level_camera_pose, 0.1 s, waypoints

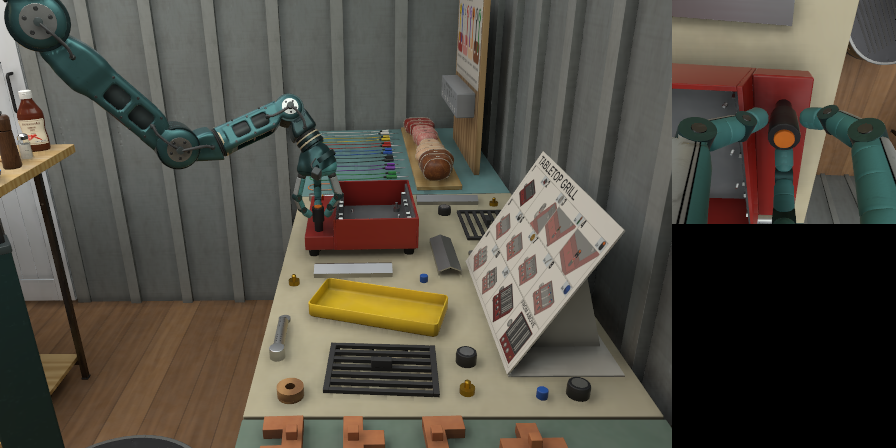R -59 517 1313, -1 100 0, -88 -1 47, 34, tips 0 -25 152, 22 13 152, -22 13 152. Base. Camera 627, -1 39 92, 100 3 0
R485629578499600500412499547034t500500500i500500500m500500500 B500500500

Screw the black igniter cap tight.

R485629578500600500401500485035t500499500
